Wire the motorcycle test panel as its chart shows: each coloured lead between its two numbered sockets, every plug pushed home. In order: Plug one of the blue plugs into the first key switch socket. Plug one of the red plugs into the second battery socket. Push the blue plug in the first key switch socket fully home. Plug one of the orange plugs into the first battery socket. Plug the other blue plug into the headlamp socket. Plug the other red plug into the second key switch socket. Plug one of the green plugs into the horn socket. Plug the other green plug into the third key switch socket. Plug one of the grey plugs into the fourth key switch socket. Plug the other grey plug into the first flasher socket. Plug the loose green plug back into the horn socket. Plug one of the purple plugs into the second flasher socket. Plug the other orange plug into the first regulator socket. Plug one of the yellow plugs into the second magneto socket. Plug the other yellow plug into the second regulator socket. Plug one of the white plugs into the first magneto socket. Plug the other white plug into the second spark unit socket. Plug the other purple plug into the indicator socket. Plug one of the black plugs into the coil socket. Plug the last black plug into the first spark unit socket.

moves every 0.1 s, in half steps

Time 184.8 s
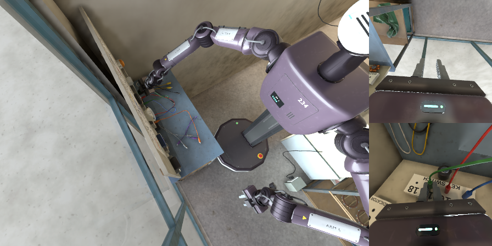C571 R415757390437577501546539420011e521668419 L565743227475596485550500413030e648656207

R506494501
R506494499
hold
R506494499500500500513
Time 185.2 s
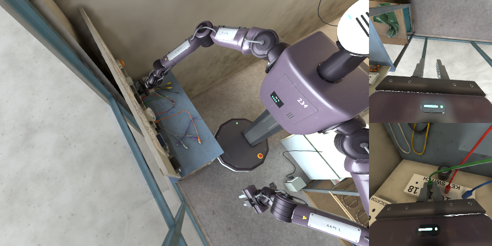C571 R415757390436577501546539420011e521668419 L565743227474596485550500413030e648656207

hold
hold
hold
hold
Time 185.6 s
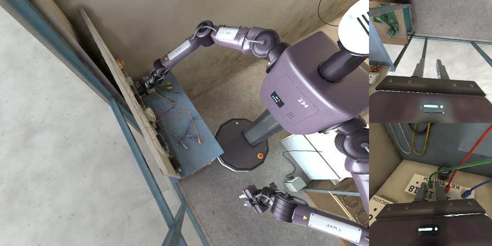C571 R416756390436577501546539420024e521667420 L565743227474596485550500413030e648656207

hold
R504496501 L500498502500502500500
R518484502 L493490513500512500500
R540468506498500500506 L487482526500524500500
